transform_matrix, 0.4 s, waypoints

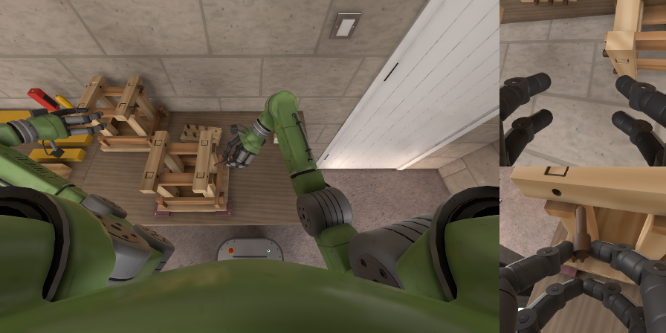R 405 67 243, -34 62 -71, 93 31 -17, 10, tips 19 -13 146, 18 13 146, -18 6 144, -18 -5 144. L 511 521 350, 76 -38 -53, 36 92 -14, 55, tips 18 36 146, 18 -35 147, -18 -36 146, -18 36 146. Base. Head 0 63. Camera 96 2 815, 45 0 -89, 0 -100 0
right matrix: -0.116 0.935 -0.336 0.405 0.723 0.311 0.617 0.067 0.681 -0.171 -0.712 0.243; gripper: 0.010; thumb: 0.019 -0.013 0.146; index: 0.018 0.013 0.146; middle: -0.018 0.006 0.144; ring: -0.018 -0.005 0.144
left matrix: -0.543 0.363 0.757 0.511 0.087 0.921 -0.379 0.521 -0.835 -0.140 -0.532 0.350; gripper: 0.055; thumb: 0.018 0.036 0.146; index: 0.018 -0.035 0.147; middle: -0.018 -0.036 0.146; ring: -0.018 0.036 0.146
base: 0.000 0.000 0.000
head: 0.000 1.100

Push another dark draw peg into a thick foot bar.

right matrix: 0.319 0.888 -0.330 0.353 0.660 0.041 0.750 0.069 0.680 -0.457 -0.574 0.235; gripper: 0.000; thumb: 0.019 -0.001 0.141; index: 0.018 -0.003 0.139; middle: -0.018 -0.004 0.139; ring: -0.018 0.005 0.139
left matrix: -0.543 0.363 0.757 0.511 0.087 0.921 -0.379 0.521 -0.835 -0.139 -0.532 0.350
